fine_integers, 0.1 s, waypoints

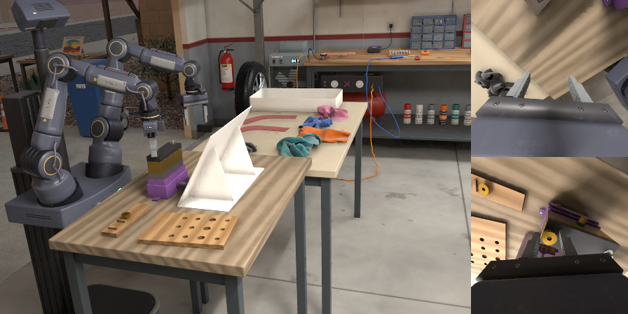R 416 -27 179, 0 0 -100, -43 90 0, 38. L 398 376 181, 0 0 -100, -71 -71 0, 74. Base. Camera 1300 -1497 723, -34 88 -33, 94 34 -6
41575,-2747,17862,6850,-30630,-35,3779,39779,37584,18103,29013,-12003,75,7392,0,0,0

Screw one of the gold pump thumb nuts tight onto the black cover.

41604,-2766,17857,13948,-28091,2,3779,39753,37570,18129,28987,-11957,68,7392,-20,-56,-2
